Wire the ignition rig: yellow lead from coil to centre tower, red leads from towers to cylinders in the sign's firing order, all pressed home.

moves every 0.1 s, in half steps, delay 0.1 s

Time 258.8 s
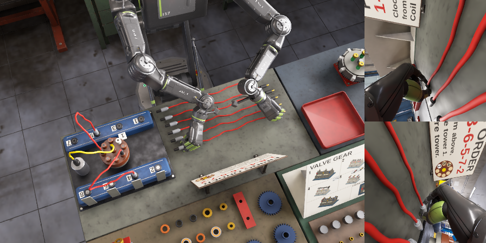C567 R510864375434571474536499407006t514533625i515563627m506544574r490540566l479539559e467792428 L614860414566571526463501593004t515466625i515437626m507457574r490460566l478461559e607808491

Rt501504498i501491497r500500499 Lt501498499i501504499
Rt501509497i502487496m500500498r500500497l500500498 Lt500493498i501507497m500500499r500500499
Rt502513496i503486495m500500497 Lt501488497i502510496m500500497r500500497l501500497
Rt501512497r500500497l501500497 Lt501488497i502512496
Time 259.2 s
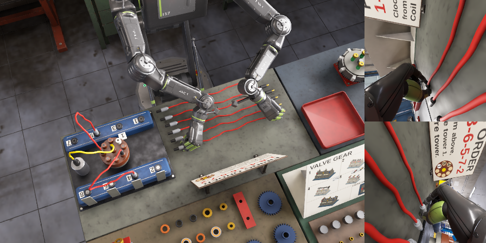C567 R510864375434571474536499407004t514533624i515561627m506544574r490540565l479539559e467792428 L614860414566571526463501593003t515465624i515439626m506457574r490460566l478461559e607808491

R495498505502500498500t502514496i503484494m500500497r500500497 L495494505t501487496i502514495m500500497r500500497
R487460512507500487500t502520493i504477491m500500497r500500497l501500498 L486454509497502514500t502481493i504522492m500500497r500500497l500500498
R477418520512502474500t502523491i504474489m500500497r500500497l500500498 L475410511490502527500i504521492m500500497r500500497l500500498e532460523
R470392524512502464500t502522492i503477491m500500497r500500497l500500498 L464390515487500534500t502483494i503518494m500500497r500500497l500500498e533452526
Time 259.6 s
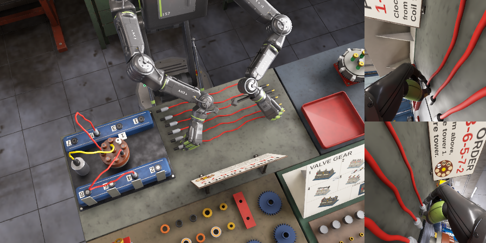C567 R509862376436573476536500407003t515534624i516560626m506544570r490540562l479540556e463790427 L613858414563573525463500593001t515464624i515440626m507456570r490460562l479461556e609807492

R471398529512500462500t504524490i503475489m500500497l500500498 L457396517488500536500t502481492i502520492m500500497r500500497l501499498
R474402527514502462500t505524491m500500497r500501497l500501498 L458404515488502536500t503479491i503522491m500500497l501499498
R478408526514502464500m500500497l500501498e413454504 L460410514488502536500t503478491i504523490m500500497r500499497l500499498
R480410524514502464500t506523491m500500497l500501498 L461412512488500536500m500500497l500500498
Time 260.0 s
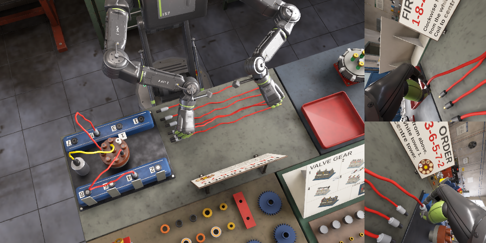C567 R505841381458589483534499406002t513534624i515559626m506544566r490540559l479540553e442777424 L604837417542589517465499594000t515463624i516440626m507456567r490460559l479460554e615799498

R480410526514500462500 L458412513488500536500l500499498
R480410526514500462500t505524491i504476490m500501498r499501499l500501499 L454412513488502536500t509484494i491518492m500499498r499499499l500499499
R481412529512502464500 L452414512488502536500t507494498i488507497l500499499e507474506
R483412529512502464500t503521493i503479492r500502499 L451412510486500538500t508498500i489506497r500499499
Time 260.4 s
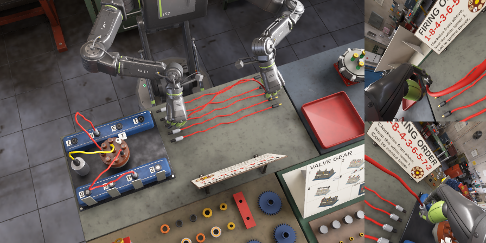C567 R502823386484598493533499406003t515534624i516559626m506544563r490541557l478541552e425770426 L594819420517598508466498594000t507455621i528444625m507456564r490459557l479459551e618794501

R487412530514500464500t504523491i500477490e442482522 L449414509486500538500i497511496r500498499
R489416530514500464500t506521492i500479491e450484522 L449418509488502536500t505490497
R493416531512502462500t505514495i501486495r499501499 L445420509488502536500t501488496
R495424532514502462500t505512497i500488496 L443428508488502536500
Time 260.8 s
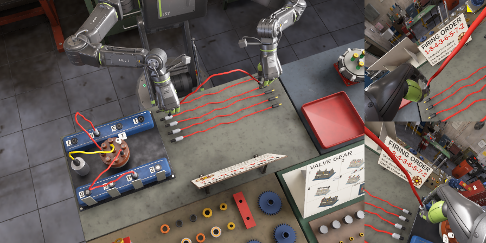C567 R500804392511599502532498405003t514534624i518559626m506545562r490542556l478542551e412767431 L582801421490599498467499595001t512464624i517440626m507455563r490457556l478458551e619789502

R495432534514500464500i501488496 L441436508488502536500
R497442534512500464500t502512496 L440444505488502536500t501490497
R501448535512502464500t500513496 L438452505486502538500
R503454535514502462500 L434460504486502538500
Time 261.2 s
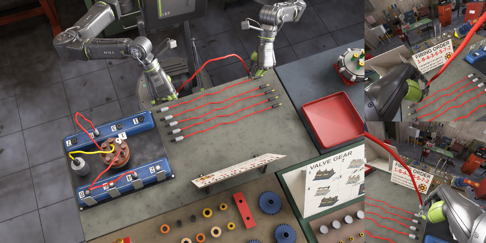C567 R500789399537592511531499405004t517533625i515560626m506545562r489543556l478542551e403767435 L569787422463592489469499595000t509463623i517440626m507455563r490457556l478458551e618789500

R505460536514500462500 L434464504488502536500
R506462536512500464500 L434466504488502536500
R505466534511502468500e474510517 L438470503488500534500
R504478521507500479500e483502513 L460482504491500521500
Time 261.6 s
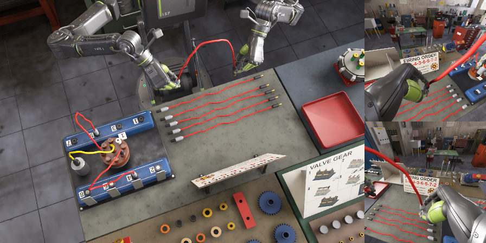C567 R502779406561577518529500404004t516534625i515560626m506545562r489543556l478542551e396771439 L553779423440578482471500596000t508463623i517440626m507455563r490457556l478458551e616792497

Re493502505 L487492503496500507500
hold
hold
hold
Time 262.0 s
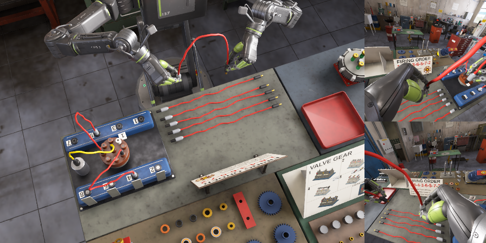C567 R503777409568571521529500404004t516534625i515560626m506545562r489543556l478542551e394771441 L548776423433571479471500596000t508463623i517440626m507455563r490457556l478458551e616794497

R499498504
R499498506 L499500504
R501498506t499512496i502487496 L501500506
hold
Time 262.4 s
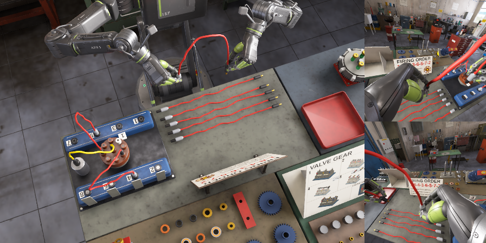C567 R503777409568571521529500404004t516534625i515560626m506545562r489543556l478542551e394771441 L548777423433571479471500596000t508463623i517440626m507455563r490457556l478458551e616794497

hold
hold
hold
hold
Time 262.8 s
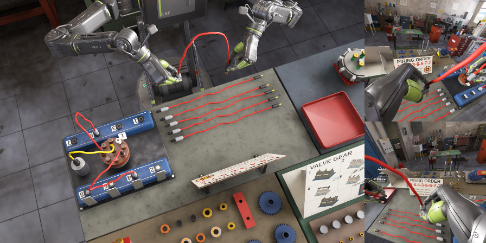C567 R503777409568571521529500404004t514534624i515560626m506545562r489543556l478542551e394771441 L548777423433571479471500596000t508463623i517440626m507455563r490457556l478458551e616794497

L500498502
B500499499
B503494497
B509484493
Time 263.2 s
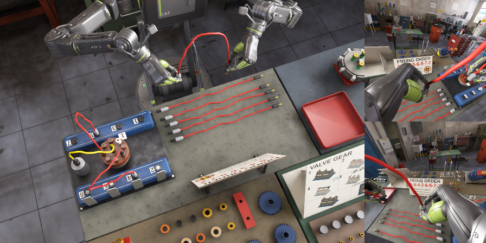C567 R503777409568571521529500404004t514534624i515560626m506545562r489543556l478542551e394771441 L548777423433571479471500596000t508463623i517440626m507455563r490457556l478458551e616794497

B516471488
B521460482
Rt502512496 B525452479
B527446477
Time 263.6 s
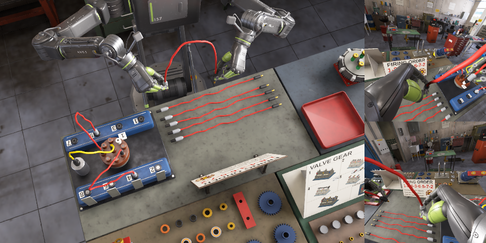C567 R488777399568571518525500403004t514534624i515560626m506545562r489543556l478542551e382772436 L533777410432571482475500597000t508463623i517440626m507455563r490457556l478458551e605794483

B528443476
R505494509500500500500 B528443476
B527448478
B524454480
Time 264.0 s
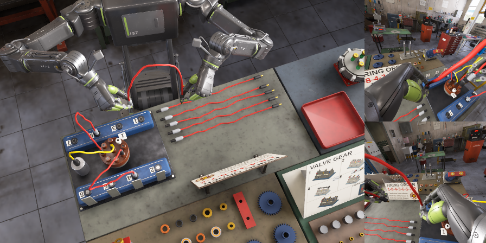C567 R457777380570570513518500402004t514534624i515560626m506545562r489543556l478542551e356771425 L504777389431571487482500598000t508463623i517440626m507455563r490457556l478458551e583794458

B519463483
B513473488
B508485493
hold
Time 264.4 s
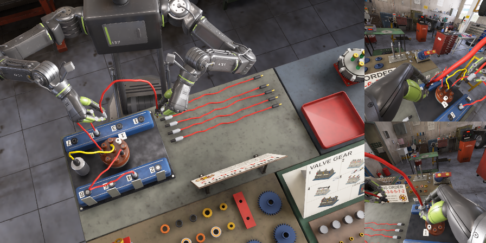C567 R438777370571570510514500401004t514534624i515560626m506545562r489543556l478542551e337771419 L485777377431571490486500599000t508463623i517440626m507455563r490457556l478458551e566794441

hold
hold
hold
hold
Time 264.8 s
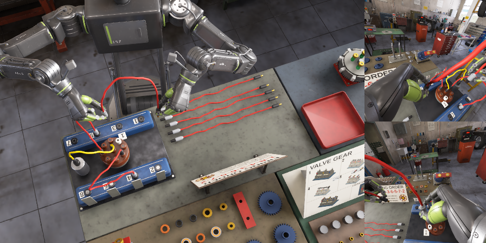C567 R440776371570571510514500401004t514534624i515560626m506545562r489543556l478542551e336771419 L487777378430571490486500599000t508463623i517440626m507455563r490457556l478458551e565795440

hold
hold
hold
hold
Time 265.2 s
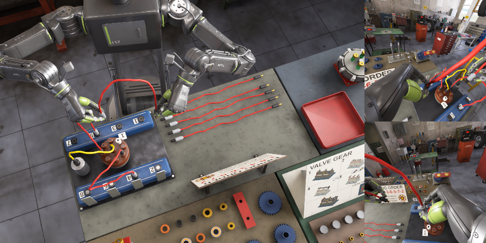C567 R439777370570570510514500401004t514534624i515560626m506545562r489543556l478542551e336771419 L485777376430571490486500599000t508463623i517440626m507455563r490457556l478458551e564794439

hold
hold
hold
R486498459500496500500 L485498477
